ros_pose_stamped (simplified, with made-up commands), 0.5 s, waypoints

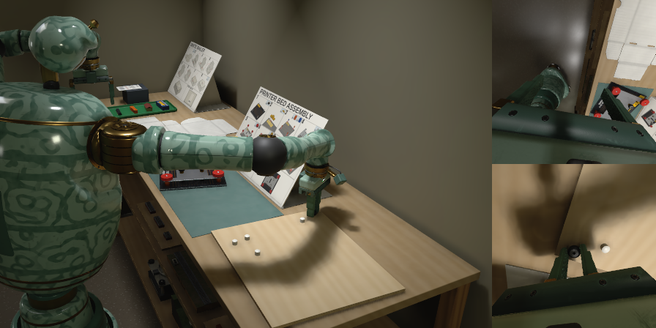R 538 -514 23, 0 0 -100, -100 4 0, 23. L 463 286 239, 0 0 -100, 78 -62 0, 110. Base. Camera -611 -983 720, 78 48 -41, 52 -85 1
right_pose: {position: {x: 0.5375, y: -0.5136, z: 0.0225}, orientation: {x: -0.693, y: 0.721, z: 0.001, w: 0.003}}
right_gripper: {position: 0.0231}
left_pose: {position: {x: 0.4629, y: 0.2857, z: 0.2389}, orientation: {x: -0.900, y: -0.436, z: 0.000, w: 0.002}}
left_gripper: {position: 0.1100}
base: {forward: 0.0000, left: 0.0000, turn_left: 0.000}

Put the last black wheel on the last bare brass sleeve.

right_pose: {position: {x: 0.5375, y: -0.5138, z: 0.0606}, orientation: {x: -0.693, y: 0.721, z: 0.001, w: 0.003}}
right_gripper: {position: 0.0000}
left_pose: {position: {x: 0.4630, y: 0.2857, z: 0.2389}, orientation: {x: -0.900, y: -0.436, z: 0.000, w: 0.002}}
